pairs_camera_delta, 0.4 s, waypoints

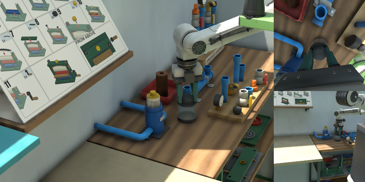R 173 23 1574, 5 88 47, 99 -11 9, 41. Base. Camera 849, -5 -88 -47

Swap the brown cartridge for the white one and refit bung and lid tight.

position x=+0 y=-12 z=-7 rotation rx=-0.1 ry=-0.9 rz=-0.5 grip=-10 | base forward=+0 left=+0 turn_left=+0.0
